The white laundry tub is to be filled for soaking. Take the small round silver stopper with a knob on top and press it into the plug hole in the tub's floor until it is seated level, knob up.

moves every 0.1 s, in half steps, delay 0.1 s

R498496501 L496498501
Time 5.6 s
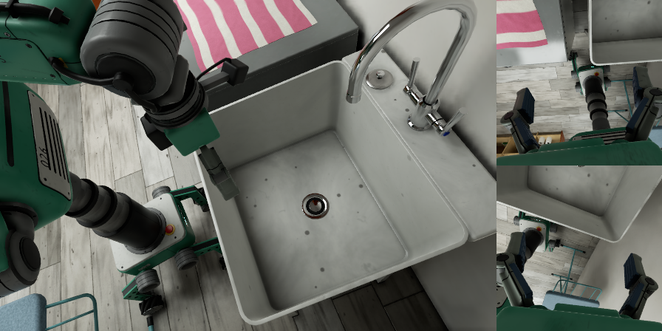C561 R469596305500600500546500411116e385528307 L441596395500600500546500411116e356536403

B502505505
B508516518
R494496507 B515530534
B520541546
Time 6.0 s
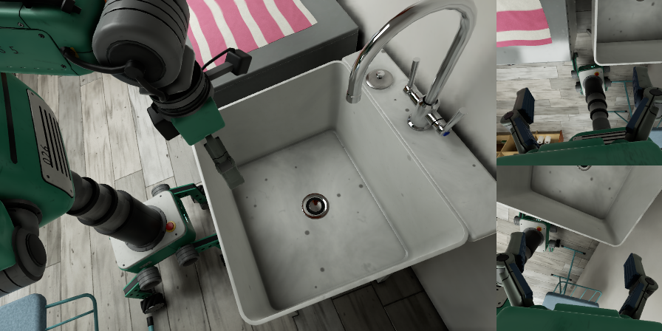C561 R471596312499600501549501413116e386528311 L439596401500600501549501413116e354536406

B522546550
L489496515 B521542546
B516531535
B508514518
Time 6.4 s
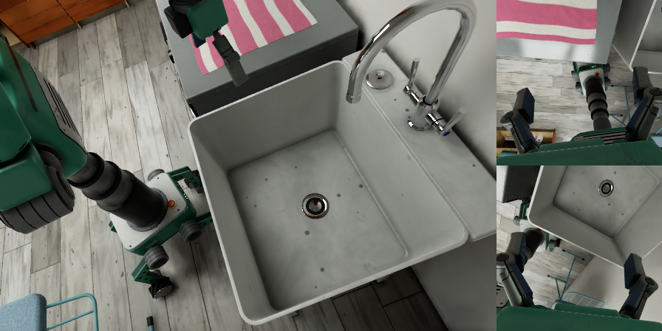C561 R469595358500600499561499421116e385528340 L425597442500600499561499421116e341535431

hold
hold
hold
hold
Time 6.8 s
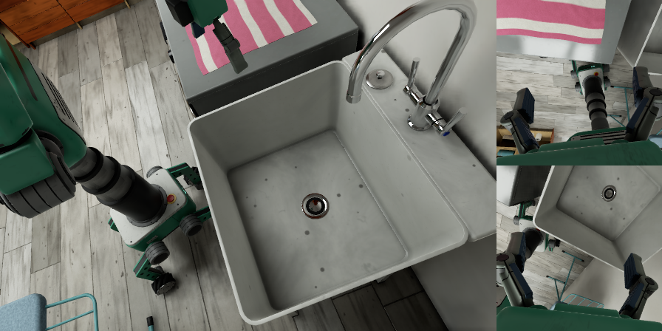C561 R470596358499600500562500421116e388528344 L425596441500600500562500421116e341536433

hold
hold
hold
hold
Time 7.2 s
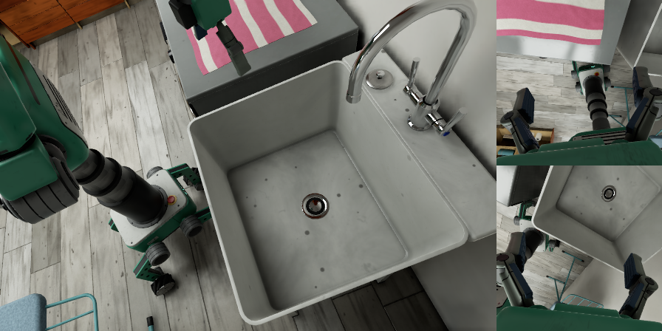C561 R470596359500600500562500422116e387528345 L424596442500600500562500422116e340536433

hold
R518510504502502496492e523500493 L500498496 B500500500
R538524513505504494481e541500488
R558536522507506490500e554508498
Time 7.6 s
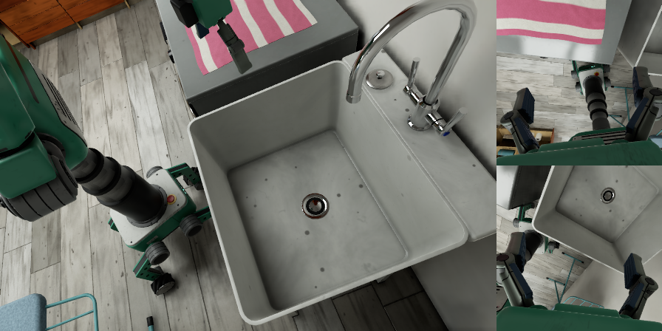C561 R472597361501600501561500421116e388528345 L424596442500600500562500421116e339536434

R571544528508506486470
R576548530509508484500
R578548531509508484476
R581548530510508483500
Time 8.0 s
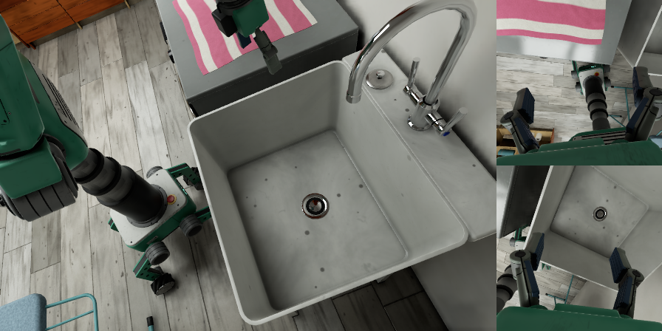C561 R488608367511599506557499418082e400531345 L424596442500600500562500421116e339536434

R579550529510508483488
R578550531510508483500
R580548532510508483488e562546524
R580548532510508483500
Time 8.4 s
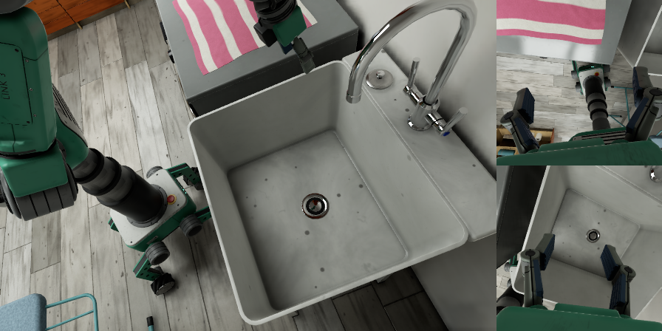C561 R506619373522597512552499414060e413537348 L424596442500600500562500421116e339536434

R578548531509508484488
R578548531510508483500
R578548531508508482500
R579548529510508483500
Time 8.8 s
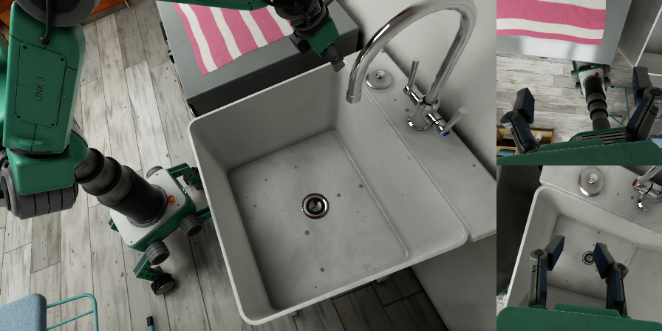C561 R524631380534593517546499411042e426548352 L424596442500600500562500421116e339536434

R578548531509508484500
R576554530508508486500
R570558529506506487500
R557554524
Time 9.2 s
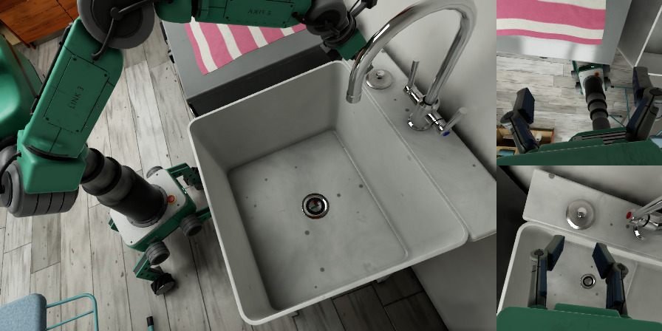C561 R542643386544588519541500409042e439563354 L424596442500600500562500421116e339536434

R542548519502500496500
R526536512
R512524508 L496496500
R505508504
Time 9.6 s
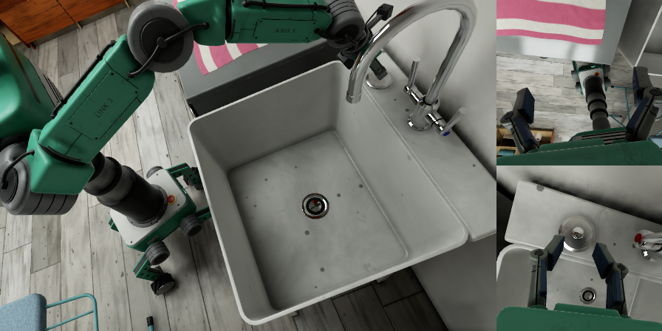C561 R551653389545587520540500409042e447578355 L424596442500600500562500421116e339535434

hold
hold
hold
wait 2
R494492499
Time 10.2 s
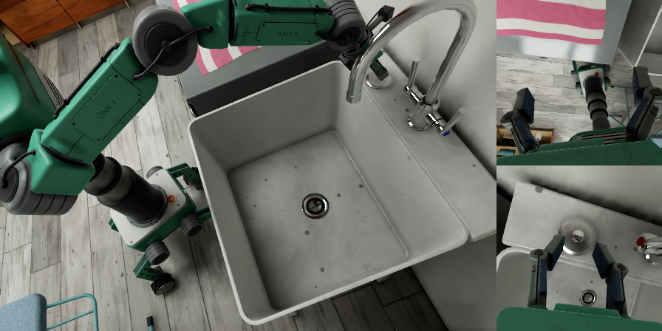C561 R551654390546587520540500409042e448580355 L424596442500600500562500421116e339535434

R494490499
R494492499
hold
R496496500
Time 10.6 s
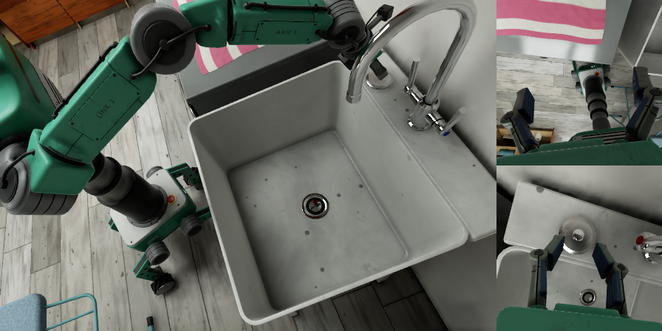C561 R551653390546587520540500409041e448579355 L424596442500600500562500421116e339535434

hold
R501502503500500500497
R508516506
R515528507
R517532510 L497498501
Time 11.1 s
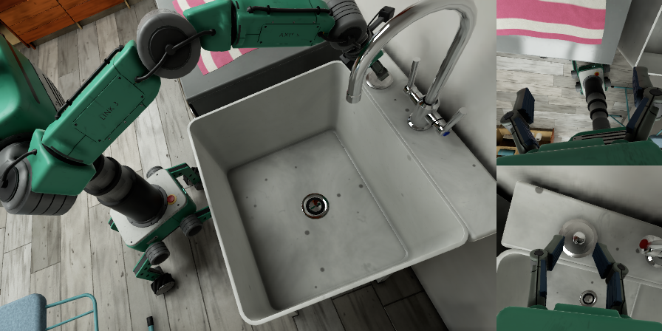C561 R552656391545587520541500409040e449582355 L424596442500600500562500421116e339535434

R514526508501500498497
R508518506
R503508503
hold
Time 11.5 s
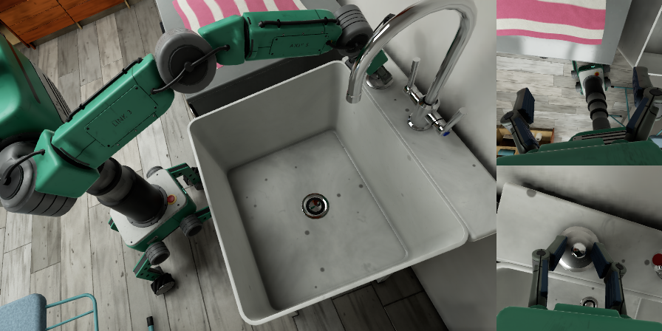C561 R556662392546587520540500408036e453591354 L424596443500600500562500421116e339535434

hold
hold
R496496500500500500464
hold
hold
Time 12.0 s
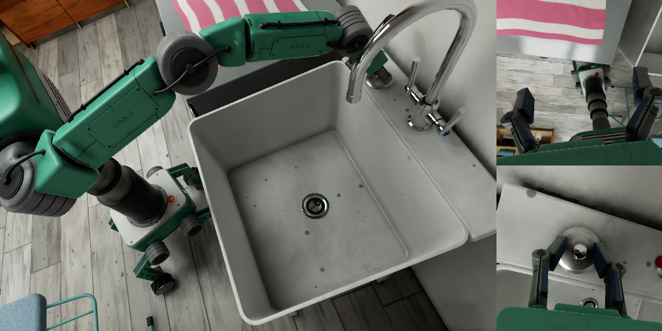C561 R556663393546587520540500409036e453593354 L424596443500600500562500421116e339535434

hold
hold
hold
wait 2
R487478494
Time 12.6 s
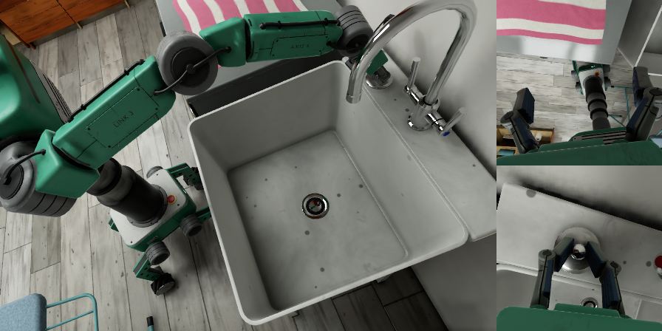C561 R556663393546587520540500409018e453593354 L424596443500600500562500421116e339535434

R478462490
R461458476e475434506
R443468457500500500500e466418502
R431482440
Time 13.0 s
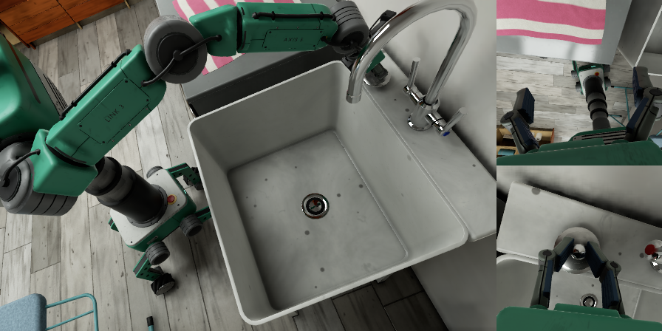C561 R552658390546586520540500409018e449582355 L424596443500600500562500421116e339535434

R424498430
R424514426
R426526425
R434540428
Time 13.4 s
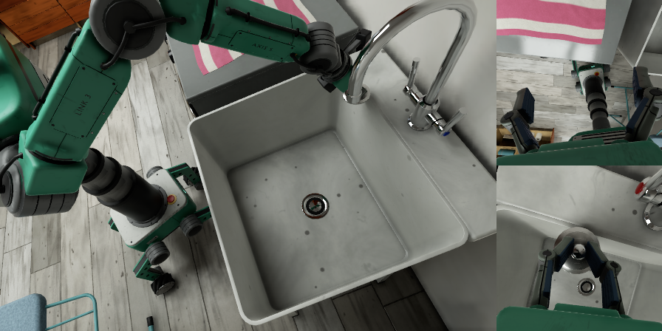C561 R537657376547586521541500409018e442562348 L424596443500600500562500421116e339536434

R441554432
R450566436
R457572441
R459576444
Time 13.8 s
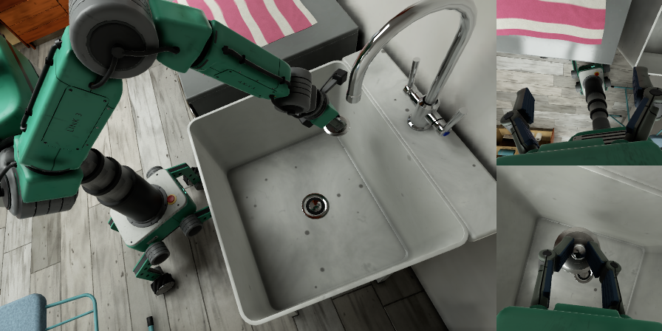C561 R524669361546586520540500409018e447557332 L424596442500600500562500421116e339536434

R461578445
R463580446
R466580449
R467584452e543578425
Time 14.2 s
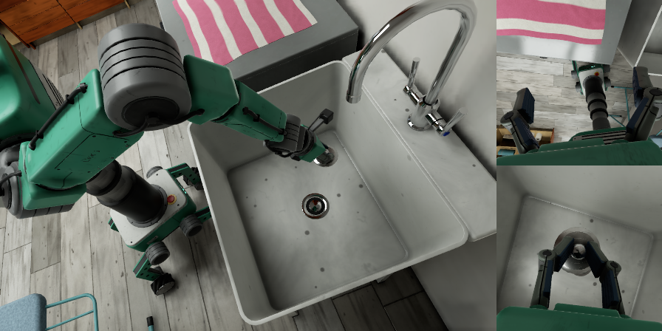C561 R516687349546586520540500409018e456565315 L424596442500600500562500421116e339536434

R469586453
R471590456
R475588462
R480580471
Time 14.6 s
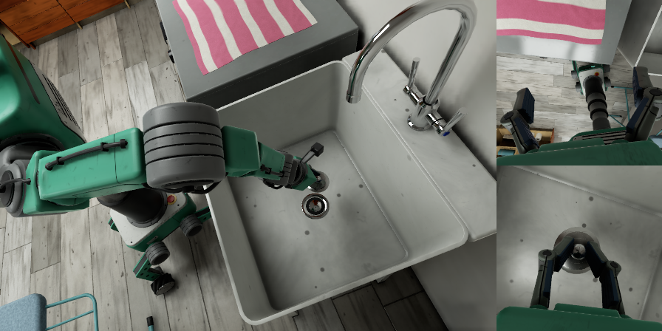C561 R510707339546587520540500409018e464582299 L424596442500600500562500421116e339535434

R485568480
R491550487
R493534492
R495514496
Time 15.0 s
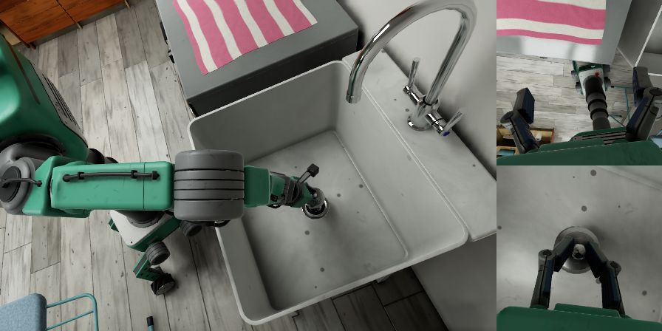C561 R507723334546587520540500409018e467597294 L424596442500600500562500421116e339535434

hold
hold
R497496501
R497498501
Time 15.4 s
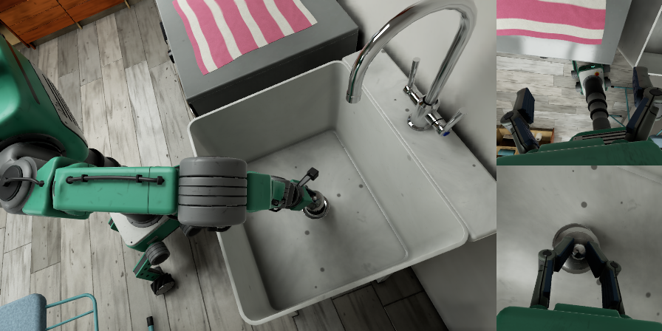C561 R507725333546587520540500409018e467599293 L424596443500600500562500421116e339535434

R499508502
R501522503
R501534503
R502540501
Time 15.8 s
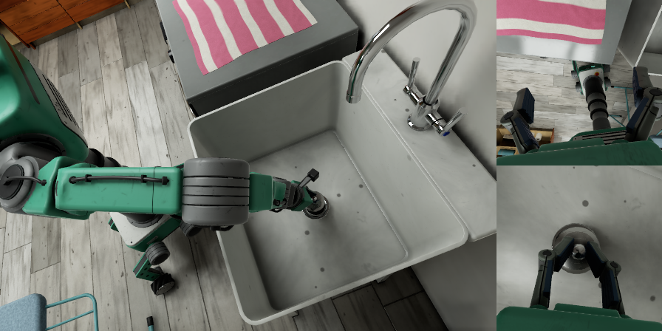C561 R507729334546587520540500409018e468602294 L424596443500600500562500421116e339535434

R502538501
R499530502
R497520501
R498514499
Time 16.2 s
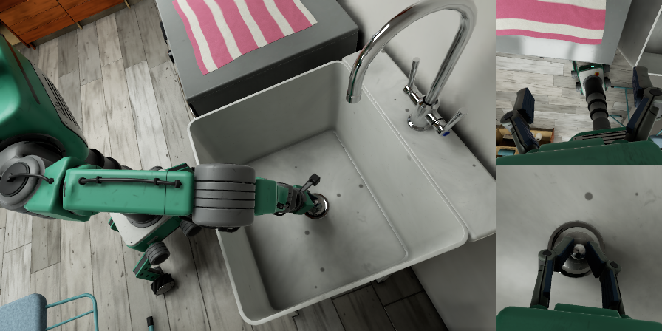C561 R508738334546587520540500409018e468610296 L424596443500600500562500421116e339535434

R496512498
R497508501
R497510501
R498518499
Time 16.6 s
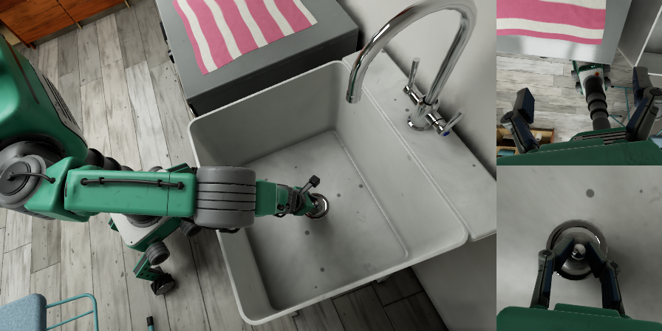C561 R508740334546586520540500409018e468613296 L424596443500600500562500421116e339535434

R498522499
R496526498
R496528498
hold
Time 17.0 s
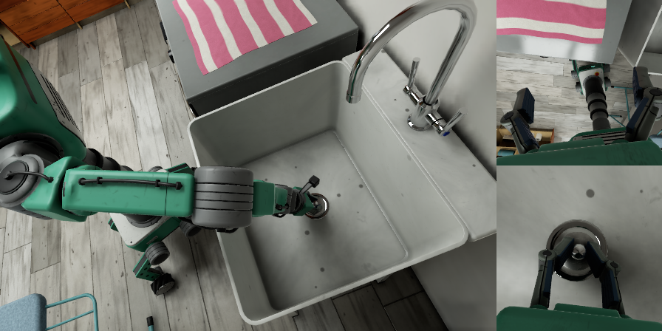C561 R508740334547586520540500408018e468615296 L423596443500600500562500421116e339536434

hold
R496516498e499516497
R497506501
R497500501
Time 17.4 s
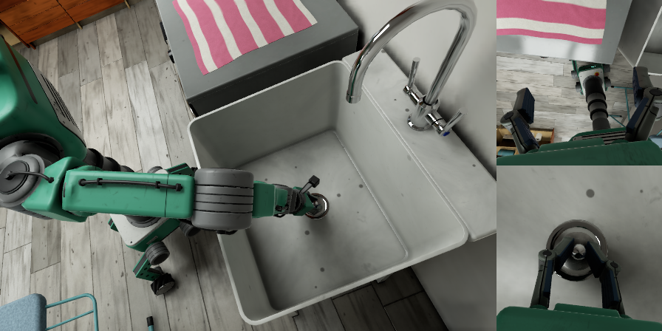C561 R508740334547586520540500408018e468615296 L424596443500600500562500421116e340536434

R497496501
R497494501
hold
hold
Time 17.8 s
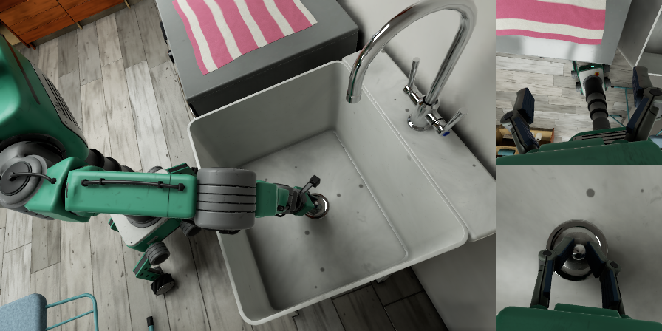C561 R508740334546587520540500408018e468614296 L424596442500600500562500421116e339536434

hold
hold
hold
R498492504
hold
hold
R497494501
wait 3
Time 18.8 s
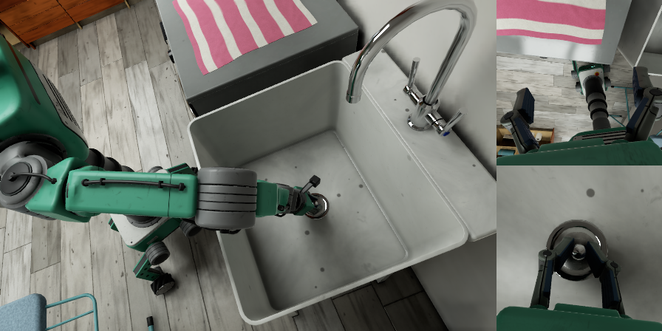C561 R508740334546587520540500408018e468614296 L424596443500600500562500421116e339536434

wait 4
R497496501500500500522
hold
hold
hold
R498496499
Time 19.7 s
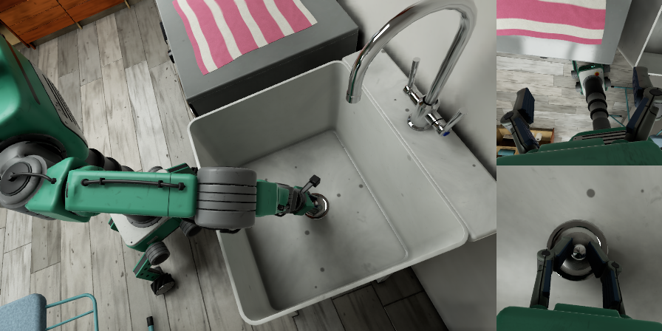C561 R508740334546587520540500408022e468613296 L424596443500600500562500421116e339536434

hold
R498492499
R498478499
R497460501
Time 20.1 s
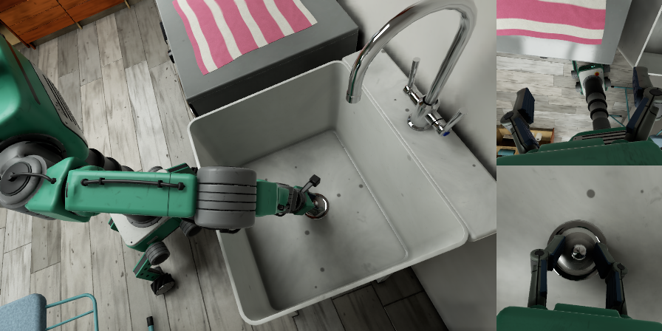C561 R508739334546587520540500408040e468613296 L424596443500600500562500421116e339536434

R496442498499500502500
R495428498498500505500
R492414494495498511500
R488404488493500515505
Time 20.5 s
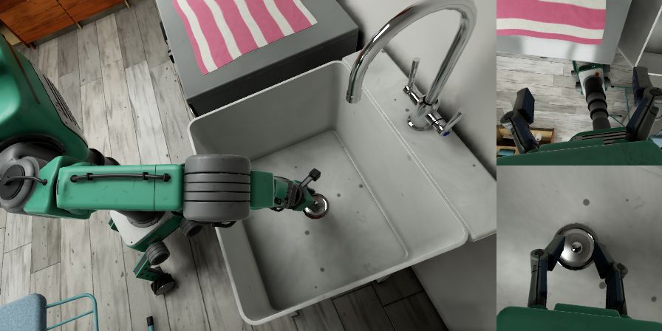C561 R507727334543588519541500409040e468602296 L424596442500600500562500421116e339536434

R485400484493500515500
R482402481492500514510
R480404480492500514500
R480404480493500515514
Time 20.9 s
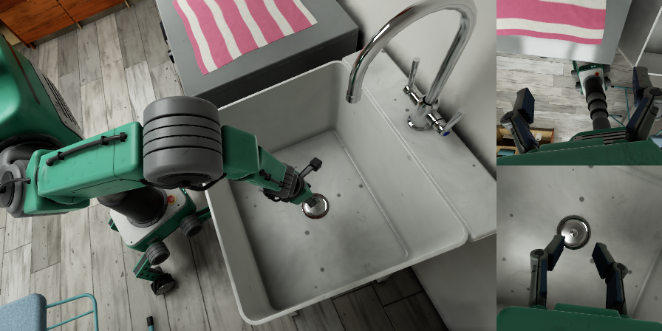C561 R504706330533593515541500409047e463579302 L424596443500600500562500421116e339536434

R481404478493500515500
R481404478492502514503
R480408480492502514500
R481418483495500511500
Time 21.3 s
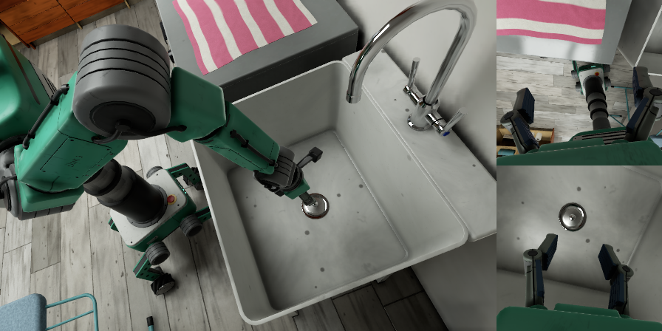C561 R500686326524597511540500408058e453559311 L424596442500600500562500421116e339536434

R486434487
R489454491
R494474495
R498490499497500501503
